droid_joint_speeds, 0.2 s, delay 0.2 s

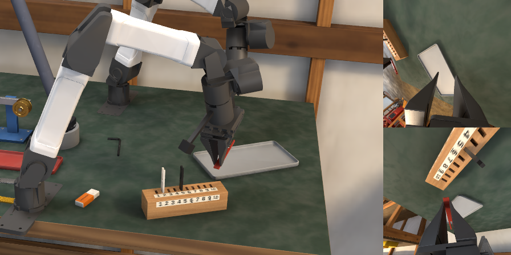R joints 21 22 84 60 77 -54, 437 -148 94, 14 30 -94, -97 23 -7, 12. L joints 17 18 89 60 68 16, 385 120 113, 10 -42 -90, 9 91 -41, 37. Camera 612 -1382 755, -17 89 -43, 98 21 5

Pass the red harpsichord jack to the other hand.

[0.13, -0.73, 0.94, -0.59, -0.10, 0.85, 0.98, 0.36, 0.20, -0.07, -0.47, -0.48, 0.30, 0.55]
